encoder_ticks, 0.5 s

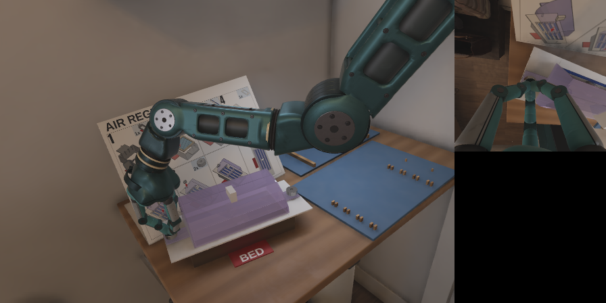R joints -51 25 71 19 -65 147, 365 399 83, -1 -6 -100, -16 -99 6, 0, tips 0 -6 151, 5 3 152, -5 3 152. Torso joints 803. Base. Camera -157 422 525, 83 -27 -49, -37 -92 -12
1467,2335,2854,2267,1314,3716,0,0,-6,151,5,3,152,-5,3,152,803,0,0,2048

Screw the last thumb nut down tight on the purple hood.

1494,2370,2806,2399,1203,3448,17,0,15,137,-22,-12,128,22,-13,128,803,0,0,2048
